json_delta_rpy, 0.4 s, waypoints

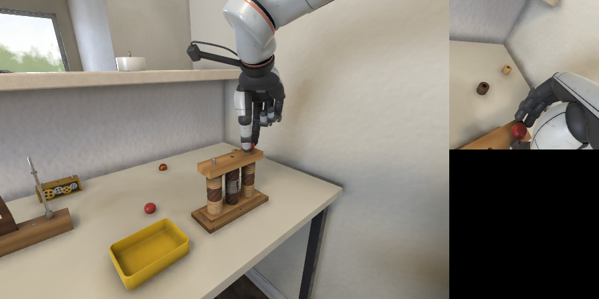R 547 -108 183, 1 1 -100, 57 -82 0, 33, tips 21 39 176, 34 93 178, 9 93 178, -14 57 94, -30 55 84. Base. Camera 186 276 360, 72 -60 -36, -65 -76 -1

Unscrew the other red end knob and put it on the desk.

{"arm": {"position": {"x": 1.1, "y": -1.5, "z": -2.0}, "rotation": {"roll": -0.5, "pitch": 0.4, "yaw": -46.0}, "thumb": {"thumb_x": -0.1, "thumb_y": 0.8, "thumb_z": -0.4}, "index": {"index_x": 0.0, "index_y": -0.4, "index_z": 0.0}, "middle": {"middle_x": 0.0, "middle_y": 0.1, "middle_z": 0.0}, "ring": {"ring_x": -0.1, "ring_y": 0.3, "ring_z": -0.3}, "little": {"little_x": 0.2, "little_y": 0.1, "little_z": -0.8}}, "base": {"forward": -0.3, "left": 0.0, "turn_left": 0.0}}
